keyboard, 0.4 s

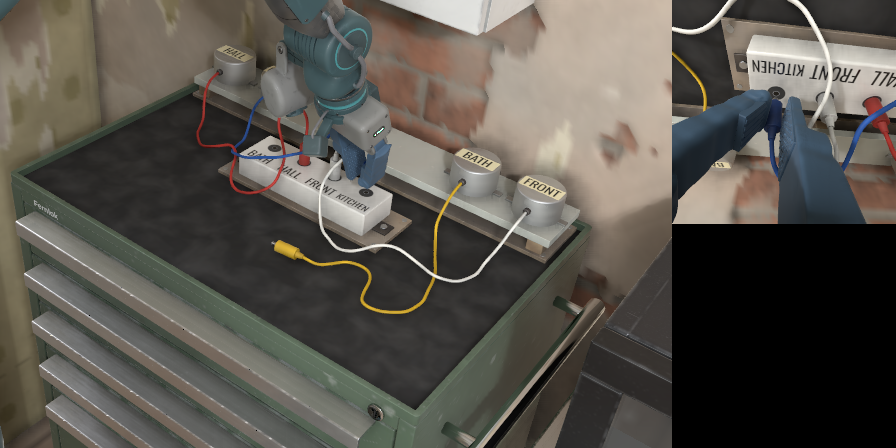R 85 671 1022, 23 92 32, -68 -8 73, 13. Base. Camera 753, 5 60 80, 100 -8 0

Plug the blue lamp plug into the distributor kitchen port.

> f2 w1 x13
